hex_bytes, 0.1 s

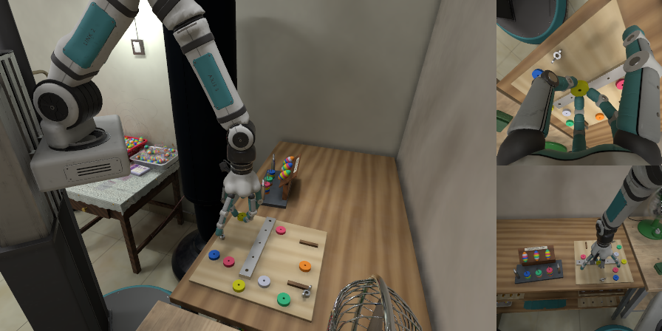R -15 509 662, 0 100 -1, 95 0 -32, 24, tips 0 -19 145, 94 -30 143, 12 17 146, -12 17 145, -96 -31 142. Camera 612, 0 46 89, 100 -1 0

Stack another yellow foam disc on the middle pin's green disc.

94B8007BC8017FB7E0F0F8008008008008008007FA80C801800800800800800800
